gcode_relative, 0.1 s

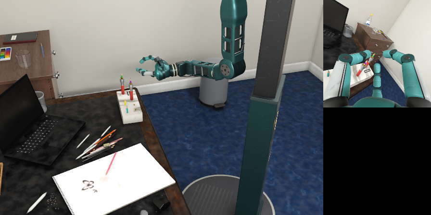R 494 -45 252, 99 -10 -10, -10 -99 0, 35, tips 0 -26 153, 22 13 152, -23 13 153. Base. Camera -239 1485 1145, 32 -77 -56, -93 -37 -1

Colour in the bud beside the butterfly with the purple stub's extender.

G91 G1 X-0.1 Y0.2 Z-5.0 A0.0 B0.0 C0.0 S35.4
